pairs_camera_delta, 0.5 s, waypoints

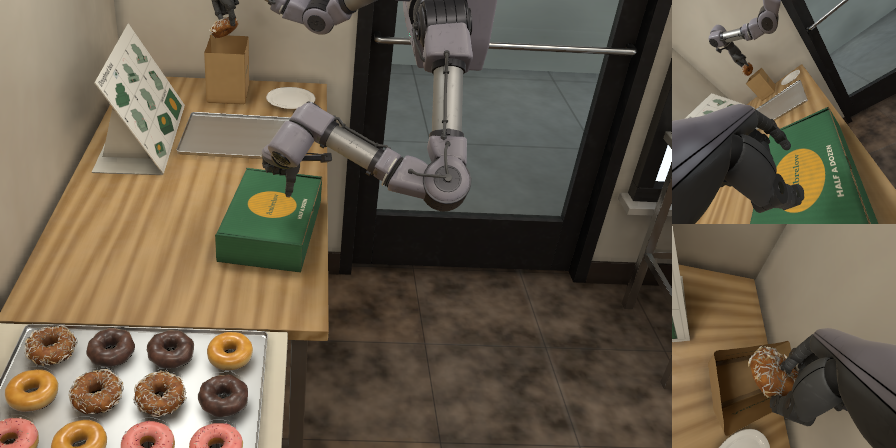R -329 -625 2333, 27 85 45, -63 -20 75, 6, tips 15 32 124, 22 64 126, 5 43 72, -11 40 64, -27 38 58. L -114 -96 1742, -9 71 70, 18 70 -69, 30, tips 15 -16 125, 23 -77 126, 5 -43 74, -11 -40 66, -27 -38 59. Base. Camera 1922, 5 -82 -57

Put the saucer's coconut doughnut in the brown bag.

R: position x=-4 y=+62 z=+43 grip=-2 thumb thumb_x=+0 thumb_y=+0 thumb_z=+0 index index_x=+0 index_y=-3 index_z=-2 middle middle_x=+0 middle_y=+0 middle_z=+1 ring ring_x=+0 ring_y=+0 ring_z=+0 little little_x=+0 little_y=+0 little_z=+1 | L: position x=+0 y=+0 z=+0 grip=-1 thumb thumb_x=+0 thumb_y=+0 thumb_z=+0 index index_x=+0 index_y=+0 index_z=+0 middle middle_x=+0 middle_y=+0 middle_z=-1 ring ring_x=+0 ring_y=+0 ring_z=-1 little little_x=+0 little_y=+1 little_z=-1 | base forward=+0 left=+0 turn_left=+0.0
